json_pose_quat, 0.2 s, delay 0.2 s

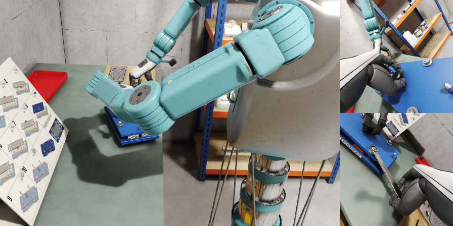R 530 -200 41, 1 0 -100, 74 67 1, 0, tips 18 38 106, 19 50 107, 7 44 68. L 487 2 69, 1 -28 -96, 0 96 -28, 15, tips 23 -37 121, 29 -68 127, 2 -66 125. Base. Camera 52 929 635, 26 -84 -49, -95 -32 5
{"right": {"position": [0.530, -0.200, 0.041], "rotation": [0.002, 0.408, 0.913, 0.002], "gripper": 0.000, "thumb": [0.018, 0.038, 0.106], "index": [0.019, 0.050, 0.107], "middle": [0.007, 0.044, 0.068]}, "left": {"position": [0.487, 0.002, 0.069], "rotation": [0.003, -0.002, 0.990, -0.140], "gripper": 0.015, "thumb": [0.023, -0.037, 0.121], "index": [0.029, -0.068, 0.127], "middle": [0.002, -0.066, 0.125]}, "base": [0.000, 0.000, 0.000]}

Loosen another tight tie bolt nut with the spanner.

{"right": {"position": [0.529, -0.198, 0.039], "rotation": [0.002, 0.416, 0.909, 0.001], "thumb": [0.017, 0.040, 0.105], "index": [0.020, 0.049, 0.107], "middle": [0.006, 0.044, 0.068]}, "left": {"position": [0.484, -0.005, 0.076], "rotation": [0.001, -0.002, 0.991, -0.131], "gripper": 0.017, "thumb": [0.023, -0.036, 0.121], "index": [0.029, -0.069, 0.127], "middle": [0.002, -0.067, 0.125]}}
